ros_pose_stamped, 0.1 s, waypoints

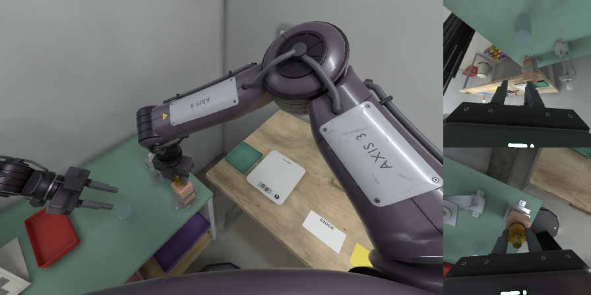R 434 121 119, -1 0 -100, -35 -94 0, 36. L 360 304 167, 3 -72 -70, 100 3 0, 40. Base. Camera 131 -1 647, 64 -5 -77, -8 -100 0
right_pose: {position: {x: 0.4339, y: 0.1208, z: 0.1195}, orientation: {x: 0.985, y: -0.175, z: -0.003, w: 0.001}}
right_gripper: {position: 0.0357}
left_pose: {position: {x: 0.3598, y: 0.3044, z: 0.1673}, orientation: {x: 0.641, y: 0.661, z: -0.270, w: 0.281}}
left_gripper: {position: 0.0397}
base: {forward: 0.0000, left: 0.0000, turn_left: 0.000}

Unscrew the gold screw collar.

right_pose: {position: {x: 0.4357, y: 0.1204, z: 0.1186}, orientation: {x: 1.000, y: -0.030, z: -0.003, w: 0.002}}
right_gripper: {position: 0.0000}
left_pose: {position: {x: 0.3600, y: 0.3043, z: 0.1674}, orientation: {x: 0.641, y: 0.661, z: -0.270, w: 0.281}}
base: {forward: -0.0001, left: -0.0001, turn_left: 0.000}
